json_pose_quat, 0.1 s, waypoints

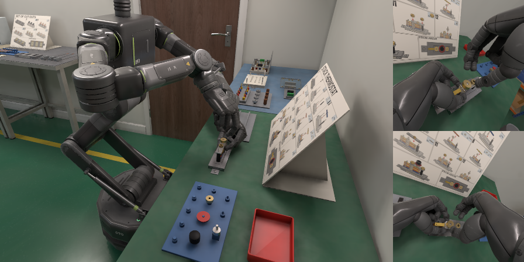R 511 -269 98, 0 0 -100, 92 -39 0, 24, tips 15 27 124, 23 67 125, 6 66 125, -10 40 66, -21 39 60. L 513 -266 34, -32 -82 -47, -93 36 0, 5, tips 16 -32 124, 16 -61 125, 7 -44 65, -10 -42 57, -21 -41 52. Base. Camera 628 -962 491, -25 83 -50, 95 30 1
{"right": {"position": [0.511, -0.269, 0.098], "rotation": [0.002, -0.833, -0.553, 0.001], "gripper": 0.024, "thumb": [0.015, 0.027, 0.124], "index": [0.023, 0.067, 0.125], "middle": [0.006, 0.066, 0.125], "ring": [-0.010, 0.040, 0.066], "little": [-0.021, 0.039, 0.060]}, "left": {"position": [0.513, -0.266, 0.034], "rotation": [0.423, 0.484, -0.708, 0.292], "gripper": 0.005, "thumb": [0.016, -0.032, 0.124], "index": [0.016, -0.061, 0.125], "middle": [0.007, -0.044, 0.065], "ring": [-0.010, -0.042, 0.057], "little": [-0.021, -0.041, 0.052]}, "base": [0.000, 0.000, 0.000]}

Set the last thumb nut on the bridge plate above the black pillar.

{"right": {"position": [0.515, -0.323, 0.097], "rotation": [0.002, -0.805, -0.593, 0.001], "gripper": 0.025, "thumb": [0.014, 0.027, 0.124], "middle": [0.006, 0.067, 0.125]}, "left": {"rotation": [0.430, 0.482, -0.705, 0.292], "gripper": 0.000, "thumb": [0.016, -0.041, 0.122], "index": [0.016, -0.055, 0.123], "ring": [-0.010, -0.043, 0.057]}}
